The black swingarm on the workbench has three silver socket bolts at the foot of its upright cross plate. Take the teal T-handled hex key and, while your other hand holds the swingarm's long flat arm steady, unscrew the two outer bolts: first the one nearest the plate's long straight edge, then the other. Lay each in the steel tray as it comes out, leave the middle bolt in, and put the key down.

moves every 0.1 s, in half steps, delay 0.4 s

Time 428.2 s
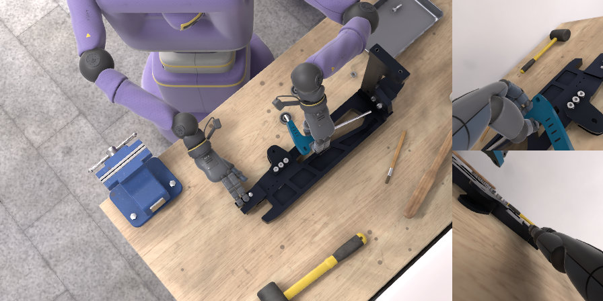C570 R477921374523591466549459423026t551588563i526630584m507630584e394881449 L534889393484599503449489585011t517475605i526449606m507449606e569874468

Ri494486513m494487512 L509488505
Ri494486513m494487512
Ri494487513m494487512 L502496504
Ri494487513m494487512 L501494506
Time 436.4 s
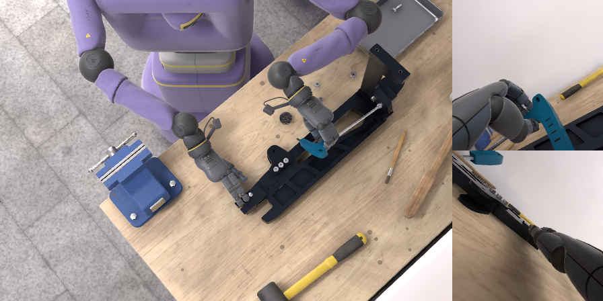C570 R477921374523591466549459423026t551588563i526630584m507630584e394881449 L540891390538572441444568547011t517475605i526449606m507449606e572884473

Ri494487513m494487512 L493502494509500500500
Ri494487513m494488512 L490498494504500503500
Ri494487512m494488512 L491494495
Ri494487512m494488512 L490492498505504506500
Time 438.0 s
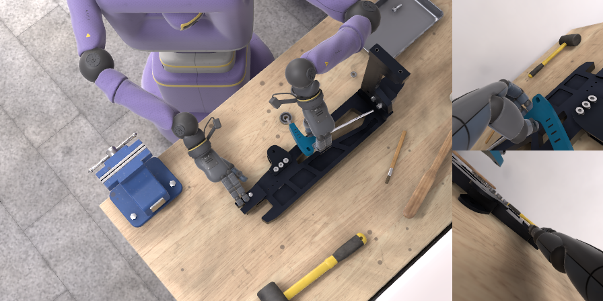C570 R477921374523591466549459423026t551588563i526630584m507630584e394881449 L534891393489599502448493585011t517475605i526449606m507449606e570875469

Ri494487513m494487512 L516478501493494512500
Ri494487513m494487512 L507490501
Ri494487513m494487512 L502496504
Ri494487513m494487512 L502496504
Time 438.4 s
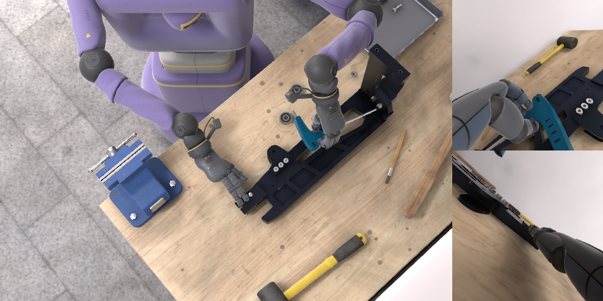C570 R477921374523591466549459423026t551588563i526630585m507630585e394881449 L538885393476597497447489584011t517475605i526449606m507449606e573874473

Ri494487513m494487512 L501494506
Ri494487513m494487512 L501490506
Ri494487513m494487512 L501488506
Ri494487513m494487512 L500490504
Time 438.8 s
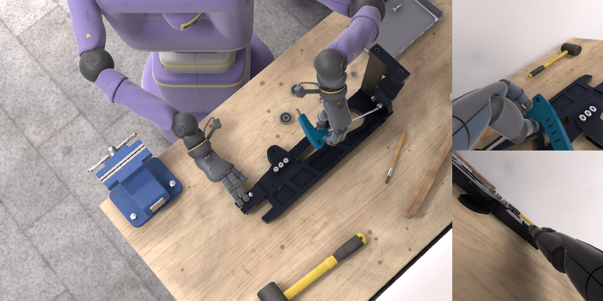C570 R477921374523591466549459423026t551588563i526630585m507630585e394881449 L540883394472596495446489583011t517475605i526449606m507449606e574874474

Ri494487513m494487512 L498494501501500497500
Ri494487513m494487512 L496502497504498494500
Ri494487513m494487512 L497514493508494489500t505464481
Ri494487513m494487512 L498524486511492486500
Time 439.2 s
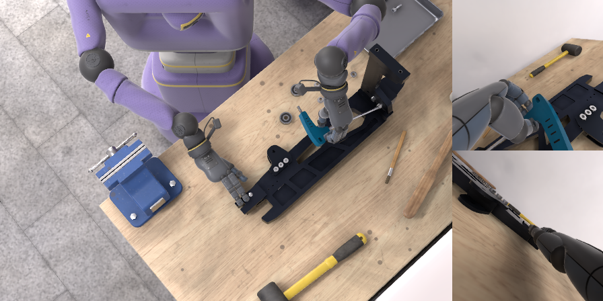C570 R477921374523591466549459423026t551588563i526630585m507630585e394881449 L540881395472596495446489583011t517475605i526449606m507449606e574873475

Ri494487513m494487512 L499532483513492485500
Ri494487513m494487512 L500532487513492485500
Ri494487513m494487512 L497530495510496484500
Ri494487513m494487512 L495528503507502483500
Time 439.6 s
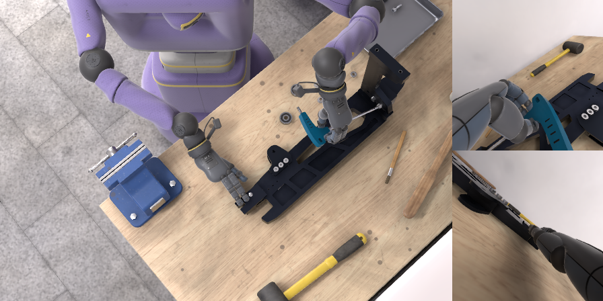C570 R477921374523591466549459423026t551588563i526630585m507630585e394881449 L540884393479598499442488581011t517475605i526449606m507449606e571874471

Ri494486513m494487512 L494518505
Ri494486513m494487512 L497508504502500495500
Ri494487513m494487512
Ri494487512m494487512
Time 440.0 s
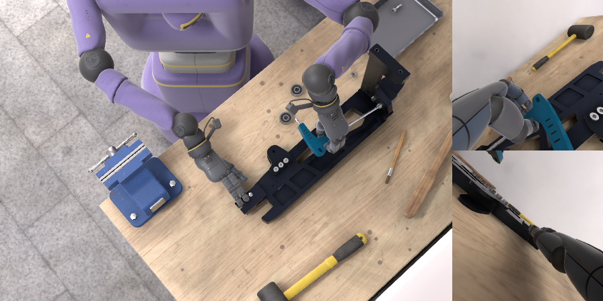C570 R477921374523591466549459423026t551588563i526630585m507630585e394881449 L540890391488599505439489579011t517475605i526449606m507449606e568875467

Ri494487512m494488512
Ri494487513m494488512 L498502505492500493500
Ri494487513m494487512 L494506507479500483500
Ri494487513m494487512 L496502506461496474500
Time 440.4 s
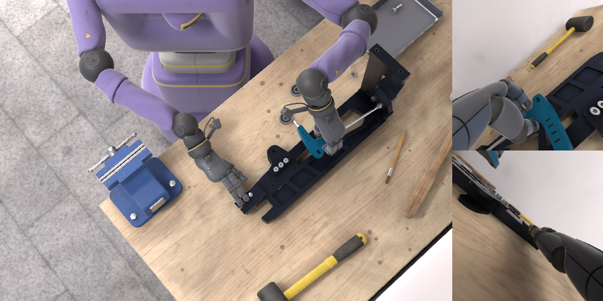C570 R477921374523591466549459423026t551588563i526630585m507630585e394881449 L540892391492599506439490579011t517475605i526449606m507449606e568875467

Ri494487513m494487512 L498494505445492469500
Ri494486513m494487512 L500492504436488464500e516514525
Ri494486513m494487512 L501492502433484461500e510518515
Ri494487513m494487512 L500492500435484462500
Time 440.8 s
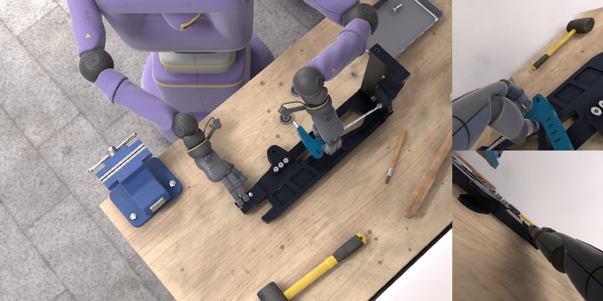C570 R477921374523591466549459423026t551588563i526630584m507630584e394881449 L539893391500600495439504579011t517475605i526449606m507449606e570877470

Ri494486513m494487513 L500494500441486464500
Ri494486513m494487513 L498496501452488470500
Ri494486513m494487513 L496496502466490479500
Ri494486513m494487513 L496500502486494489500
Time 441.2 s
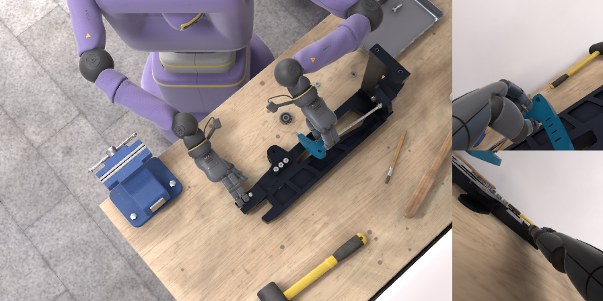C570 R477921374523591466549459423026t551588563i526630584m507630584e394881449 L540892390531580449441558555011t517475605i526449606m507449606e572881474

Ri494486513m494487513 L495506498505498497500
Ri494486513m494487513 L494504496512500501500
Ri494486513m494487513 L493500494
Ri494486513m494487513 L491496495
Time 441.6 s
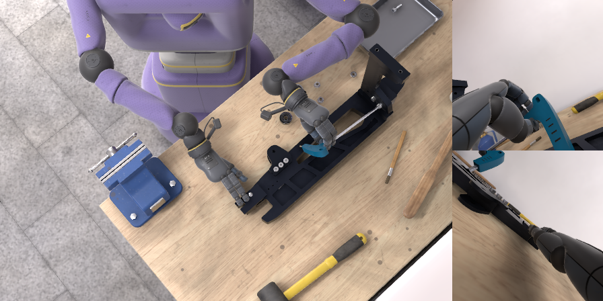C570 R477921374523591466549459423026t551588563i526630584m507630584e394881449 L541891390546559434448578534011t517475605i526449606m507449606e570886472

Ri494486513m494487513 L491494495499502503500
Ri494486514m494487513 L488494499512506512500
Ri494486514m494487513 L487496500531512523500
Ri494486514m494487513 L485494505548518530500e508468503
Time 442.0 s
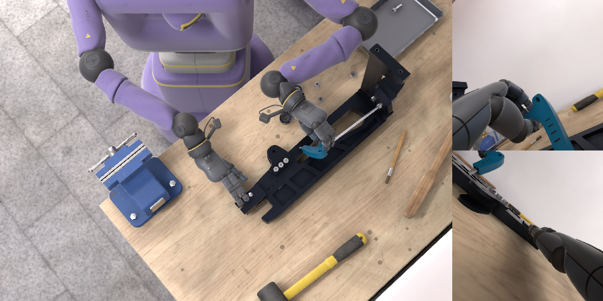C570 R477921374523591466549459423026t551588563i526630584m507630584e394881449 L540892389546563437448577538011t517475605i526449606m507449606e569886471

Ri494486513m494487513 L486496507559522536500
Ri494487513m494487513 L487494510566524542500
Ri494487513m494487512 L488494512570526544500
Ri494487513m494488512 L490490511564526542500
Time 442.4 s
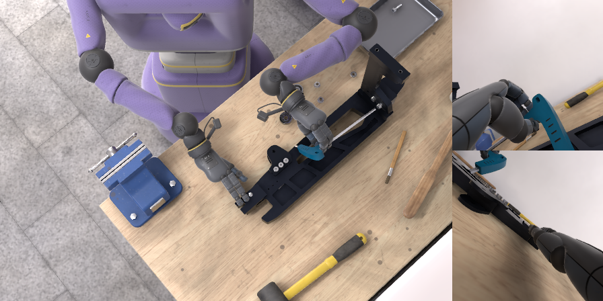C570 R477921374523591466549459423026t551588563i526630585m507630585e394881449 L537892389534576445443563552011t517475605i526449606m507449606e570882471

Ri494487512m494488512 L496488511548518535500
Ri494487512m494488512 L504484509526510527500
Ri494488512m494488512 L516474506506502522500
Ri494487512m494488512 L526466503494494520500
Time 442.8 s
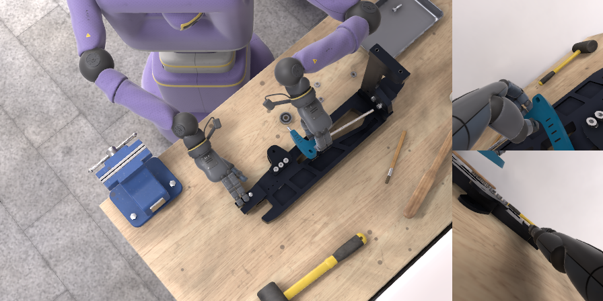C570 R477921374523591466549459423026t551588563i526630585m507630585e394881449 L534891392498600491445506583011t517475605i526449606m507449606e570877469

Ri494487512m494488512 L527466501489490519500
Ri494487512m494488512 L522472500490492516500
Ri494487512m494488512 L513482500
Ri494487512m494488512 L505492502
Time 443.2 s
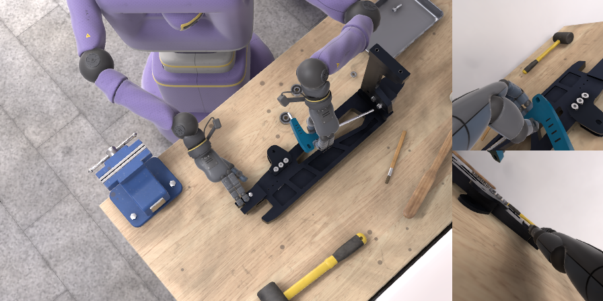C570 R477921374523591466549459423026t551588563i526630585m507630585e394881449 L536887394481598502449489585011t517475605i526449606m507449606e571875471

Ri494487512m494488512 L500496504
Ri494487513m494488512 L501496506
Ri494487513m494488512 L501494506
Ri494487513m494487512 L500490504
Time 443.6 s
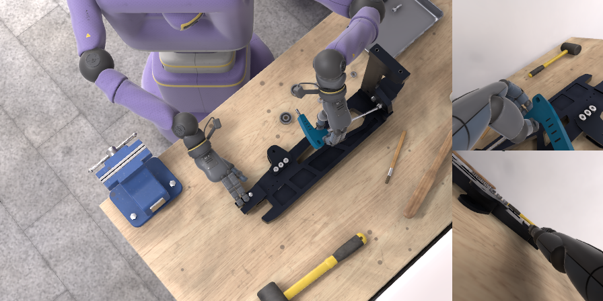C570 R477921374523591466549459423026t551588563i526630585m507630585e394881449 L540883393472596495446488583011t517475605i526449606m507449606e573874474

Ri494487513m494487512 L501488506
Ri494486513m494487512 L500490504
Ri494486513m494487512 L498498501501498497500
Ri494487513m494487512 L497506495504496494500
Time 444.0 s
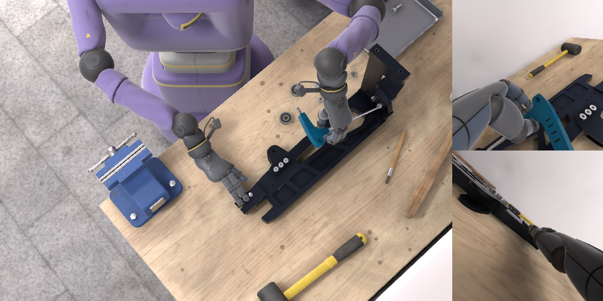C570 R477921374523591466549459423026t551588563i526630584m507630584e394881449 L540882394472596495446489583011t517475605i526449606m507449606e574874474

Ri494487513m494487512 L497518488510494489500
Ri494487513m494488512 L497528484513492485500e479498470
Ri494487513m494487512 L499532485514490482500e481496474
Ri494486513m494487513 L499532489512492483500e479504475
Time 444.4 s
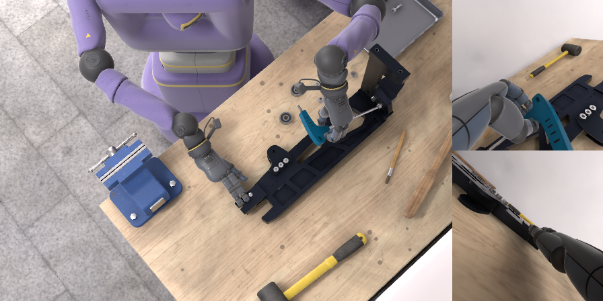C570 R477921374523591466549459423026t551588563i526630585m507630585e394881449 L540881394474596495445489583011t517475605i526449606m507449606e573874473

Ri494486513m494487513 L496530497508498485500e486508485
Ri494486513m494487513 L494526505505502487500
Ri494486513m494487513 L496512506503502492500
Ri494486513m494487513
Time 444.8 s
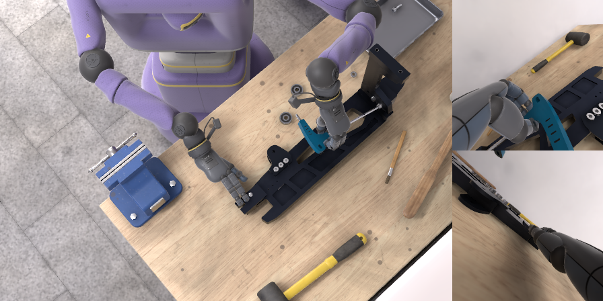C570 R477921374523591466549459423027t551588563i526630584m507630584e394881449 L540888391484599503440488579011t517475605i526449606m507449606e569874468

Ri494486513m494487513
Ri494486513m494487513 L499498503
Ri494486513m494487513 L499500503498500496500
Ri494486513m494487513 L498506505488500488500
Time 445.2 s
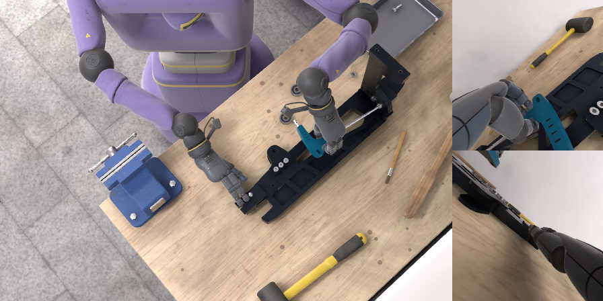C570 R477921374523591466549459423026t551588563i526630584m507630584e394881449 L539892391492599506440490579011t517475605i526449606m507449606e568875467

Ri494486513m494487513 L494506507473498480500
Ri494486513m494487513 L496500506454494473500
Ri494486513m494487513 L500492504440490467500
Ri494486513m494487513 L502490504434486463500
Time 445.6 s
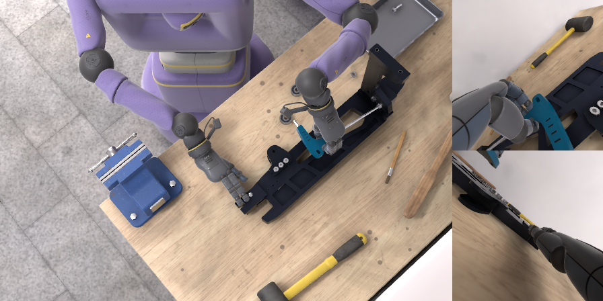C570 R477921374523591466549459423026t551588563i526630584m507630584e394881449 L539893391497600500439499579011t517475605i526449606m507449606e569875468

Ri494486514m494487513 L501492502433484461500
Ri494486514m494487513 L500494500437484461500
Ri494486514m494487513 L500496500444486467500e489526492
Ri494486513m494487513 L498496501458488473500
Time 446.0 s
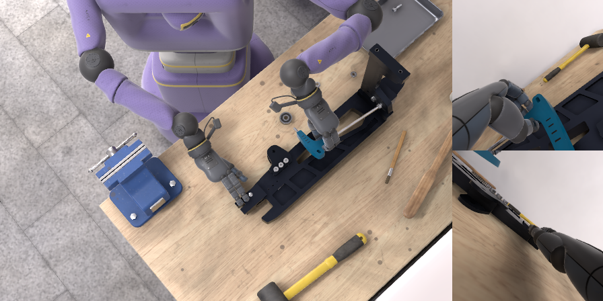C570 R477921374523591466549459423026t551588563i526630584m507630584e394881449 L540892391519591464438540568011t517475605i526449606m507449606e572879473

Ri494486513m494487512 L496498502474492482500
Ri494486513m494487512 L496502500494496492500
Ri494486513m494487512 L495506498509498500500
Ri494486513m494487512 L493502494510500502500
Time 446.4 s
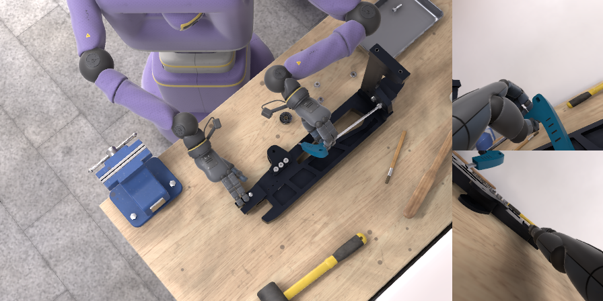C570 R477921374523591466549459423026t551588563i526630585m507630585e394881449 L541891390545561435448577536011t517475605i526449606m507449606e571884473

Ri494486513m494487512 L490498494
Ri494487513m494487512 L491494495501502502500
Ri494487513m494487512 L491494500503502505500
Ri494487513m494487512 L489496501518508516500
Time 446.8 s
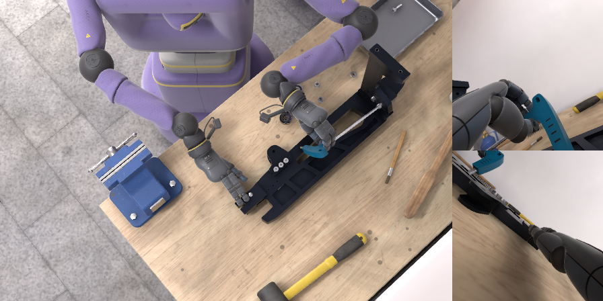C570 R477921374523591466549459423026t551588563i526629585m507629585e394881449 L540892389546562437448577538011t517475605i526449606m507449606e570885471

Ri494487513m494487512 L485496501539514526500
Ri494486513m494487513 L485494505554520534500
Ri494486513m494487513 L485496510563524539500e508464503
Ri494486513m494487513 L488494512566526542500
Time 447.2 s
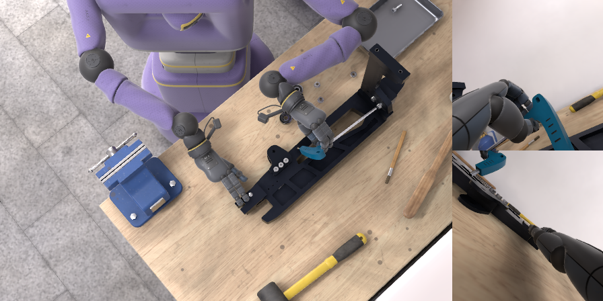C570 R477921374523591466549459423026t551588563i526630584m507630584e394881449 L538892389541568439445571544011t517475605i526449606m507449606e569885471

Ri494486513m494487513 L490492511568526545500
Ri494487513m494487513 L493492512559522541500
Ri494487513m494487513 L498488510541516531500
Ri494486513m494487513 L510480506518506525500
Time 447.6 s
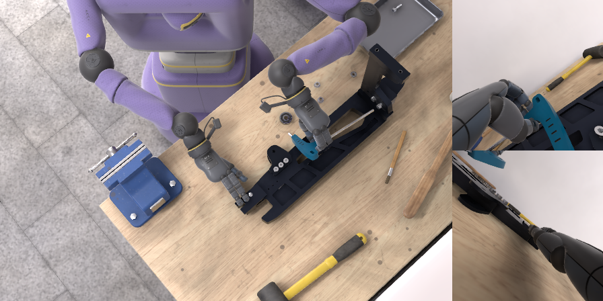C570 R477921374523591466549459423026t551588563i526630585m507630585e394881449 L535892391511595472441529576011t517475605i526449606m507449606e571878471

Ri494486513m494487513 L521470503500498522500
Ri494486513m494487512 L528464502490492520500
Ri494487513m494487512 L525466501488490517500
Ri494487513m494487512 L518476500492494511500
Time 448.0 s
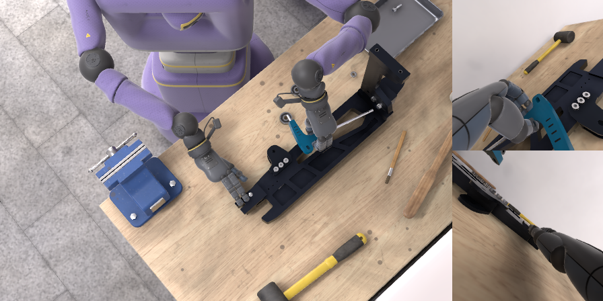C570 R477921374523591466549459423026t551588563i526630585m507630585e394881449 L535889394483599503449489585011t517475605i526449606m507449606e570875469

Ri494487513m494488512 L510488502
Ri494487513m494488512 L502496504
Ri494487513m494487512 L500496504500500500500
Ri494487512m494488512 L500494504
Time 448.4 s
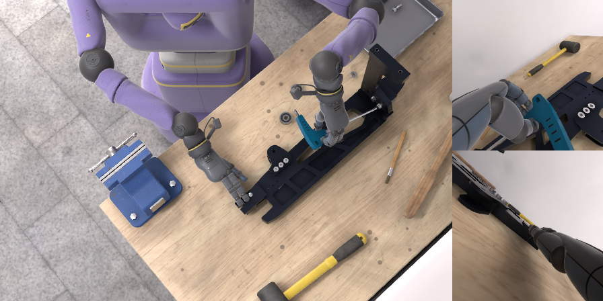C570 R477921374523591466549459423026t551588563i526630585m507630585e394881449 L539883393473596495446489583011t517475605i526449606m507449606e573874474

Ri494487512m494488512 L501490506
Ri494487512m494487512 L501488506
Ri494487513m494487512 L501488506
Ri494487513m494487512 L499494503502498499500
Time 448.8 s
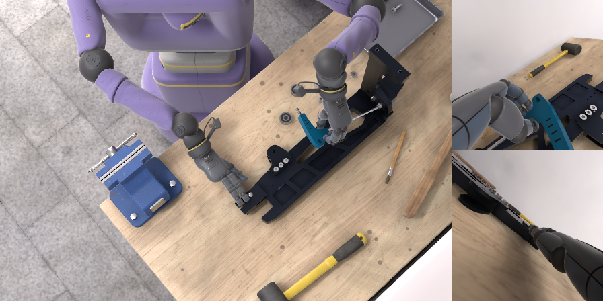C570 R477921374523591466549459423026t551588563i526630585m507630585e394881449 L540882394473596495446489583011t517475605i526449606m507449606e574874474

Ri494487513m494488512 L497500499503498496500
Ri494487513m494488512 L497512493507496492500
Ri494487513m494487512 L498522486511492486500
Ri494487513m494487512 L499530483513490485500
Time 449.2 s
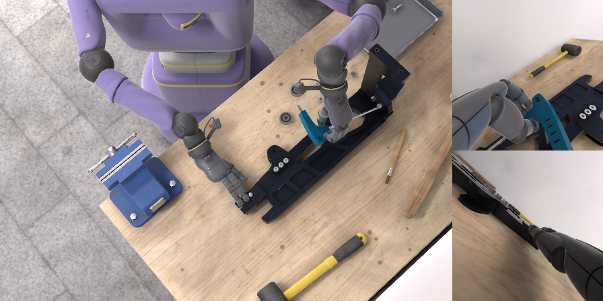C570 R477921374523591466549459423026t551588563i526630585m507630585e394881449 L540881395473596495446489583011t517475605i526449606m507449606e574873474

Ri494486513m494487512 L499532485513490485500
Ri494486513m494487512 L498532492510494484500
Ri494487513m494487512 L494530501507500483500
Ri494487513m494487512 L494522505505504487500
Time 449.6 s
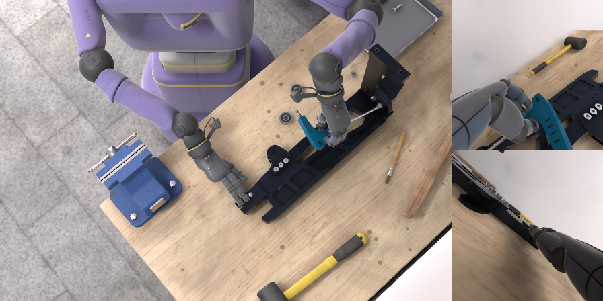C570 R477921374523591466549459423026t551588563i526630584m507630584e394881449 L540886392481598500441488580011t517475605i526449606m507449606e570874470

Ri494487513m494488512
Ri494487513m494487512 L500500504
Ri494487513m494487512 L500498504
Ri494486513m494487512
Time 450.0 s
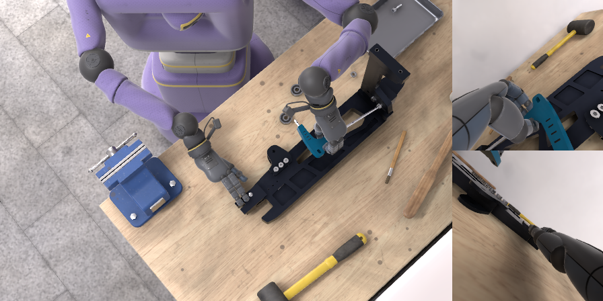C570 R477921374523591466549459423026t551588563i526630584m507630584e394881449 L539892391492600506440490579011t517475605i526449606m507449606e568875467

Ri494486513m494487513 L500502504495500494500
Ri494487513m494487512 L496508506482500486500
Ri494487513m494487512 L496504506465496477500e517508523
Ri494487513m494487512 L498496505448492469500
Ri494487513m494487512 L500492504436488464500
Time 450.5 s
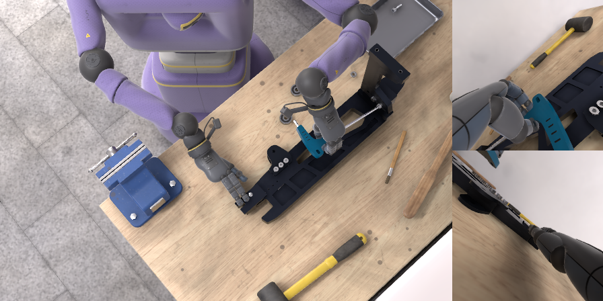C570 R477921374523591466549459423026t551588563i526630585m507630585e394881449 L539892391494600504440493579011t517475605i526449606m507449606e568876467

Ri494487513m494487512 L501490502433484461500
Ri494487513m494487512 L501492502435484462500
Ri494487513m494487513 L500494500439484465500e495526498
Ri494487513m494487513 L498496501450488469500
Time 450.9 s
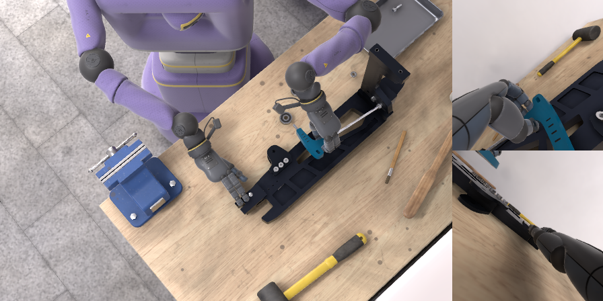C570 R477921374523591466549459423026t551588563i526630584m507630584e394881449 L539893391511597476438525574011t517475605i526449606m507449606e572878473

Ri494487513m494487513 L496496502464490475500
Ri494486513m494487513 L496500502482494486500t503463481i500524486m500515492
Ri494486513m494487513 L496506497502498495500
Ri494486513m494487513 L494504496509500500500
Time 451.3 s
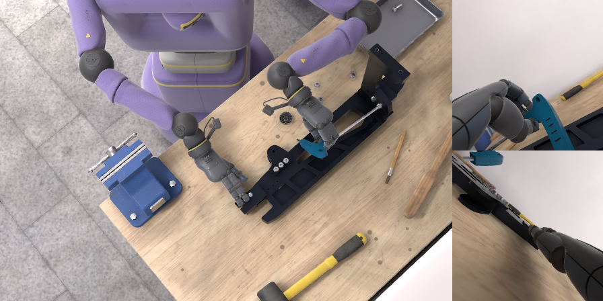C570 R477921374523591466549459423026t551588563i526630584m507630584e394881449 L540891390539570440444570545011t517475605i526449606m507449606e571884473

Ri494486513m494487512 L491500495508500503500
Ri494486513m494487512 L491496495
Ri494487513m494487512 L492494497499500503500
Ri494487513m494487512 L490494498509504509500
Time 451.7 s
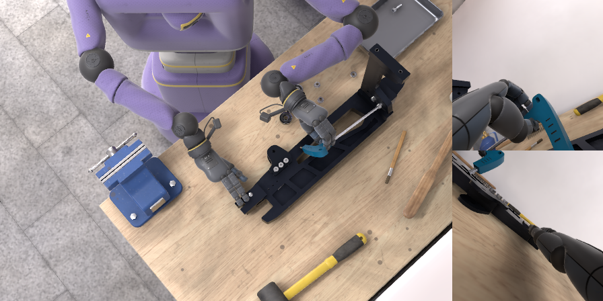C570 R477921374523591466549459423026t551588563i526630585m507630585e394881449 L540892390547561436449578536011t517475605i526449606m507449606e570885472

Ri494487513m494488512 L487496500526512518500
Ri494487513m494487512 L486496502545518530500
Ri494487513m494487512 L486496507557522537500e511464504
Ri494486513m494487512 L487494510564524541500
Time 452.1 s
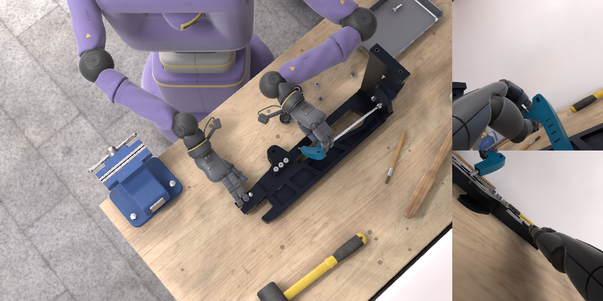C570 R477921374523591466549459423026t551588563i526630585m507630585e394881449 L539892389545563437447576538011t517475605i526449606m507449606e569885470

Ri494486513m494487512 L488494512569524543500
Ri494487513m494487512 L488492512567526543500
Ri494487513m494487512 L494488512551522538500
Ri494487513m494487512 L502484510531512527500
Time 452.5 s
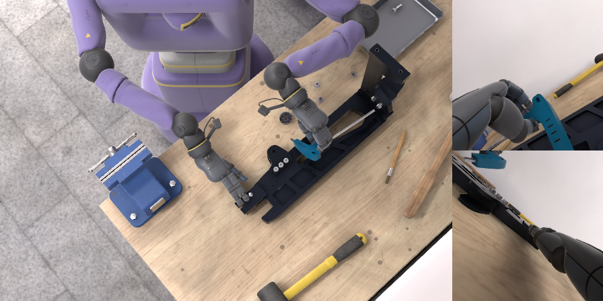C570 R477921374523591466549459423026t551588563i526630585m507630585e394881449 L536892390521589460441544567011t517475605i526449606m507449606e571879471

Ri494487513m494487512 L514476507510502522500
Ri494487513m494487513 L523466502494494520500
Ri494487513m494487513 L529466500489492519500
Ri494487513m494487513 L524470500490492516500
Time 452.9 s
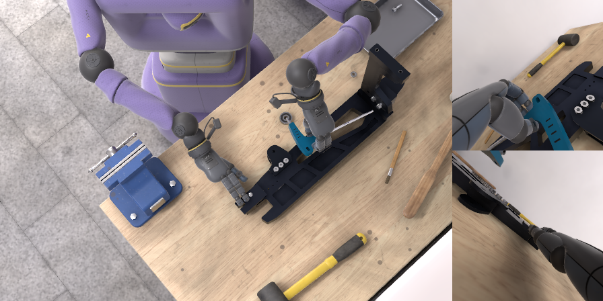C570 R477921374523591466549459423026t551588563i526630584m507630584e394881449 L534890394488599502449492585011t517475605i526449606m507449606e570875469

Ri494486513m494487513 L514480502494496510500
Ri494486513m494487513 L506490504
Ri494486513m494487513 L502498504
Ri494486513m494487513 L500496504
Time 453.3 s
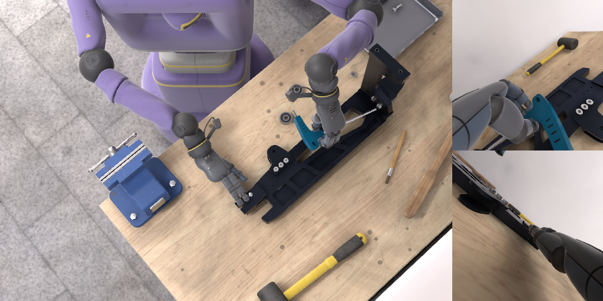C570 R477921374523591466549459423026t551588563i526630584m507630584e394881449 L539884393474597496446489584011t517475605i526449606m507449606e573874473

Ri494486513m494487513 L500494504
Ri494486513m494487513 L501490506
Ri494486513m494487512 L501488506
Ri494486513m494487513 L500490504
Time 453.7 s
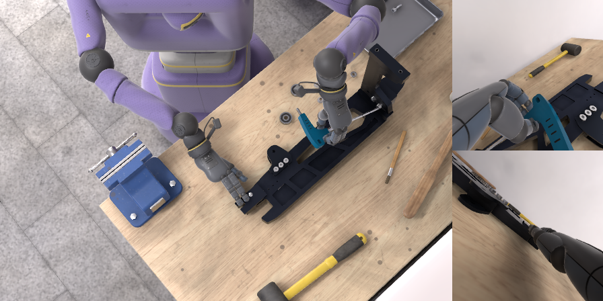C570 R477921374523591466549459423026t551588563i526630585m507630585e394881449 L540883394473596495446489584011t517475605i526449606m507449606e574874475

Ri494486513m494487512 L498496501504498498500
Ri494487513m494487512 L498504496505496496500
Ri494487513m494487512 L498516490508494489500
Ri494487513m494487512 L498526486513492485500
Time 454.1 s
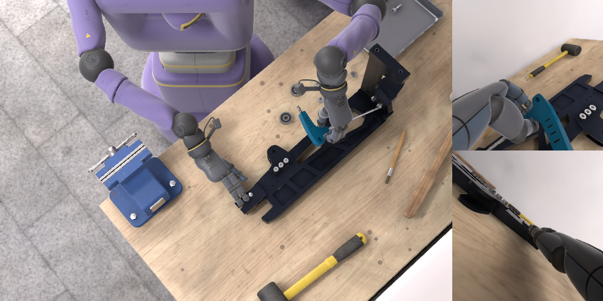C570 R477921374523591466549459423026t551588563i526630585m507630585e394881449 L540881395473596495446489584011t517475605i526449606m507449606e574873475

Ri494487513m494487512 L499532485514490482500
Ri494487513m494487512 L500532487512492483500
Ri494487513m494487512 L497532495508498485500
Ri494487513m494487512 L494528505507502486500
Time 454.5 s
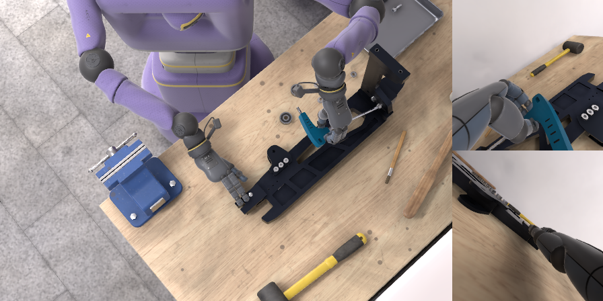C570 R477921374523591466549459423026t551588563i526630585m507630585e394881449 L540884393478597498443488581011t517475605i526449606m507449606e571874471

Ri494487513m494487512 L494516507504502489500
Ri494487513m494487512
Ri494487513m494487512
Ri494487513m494487512
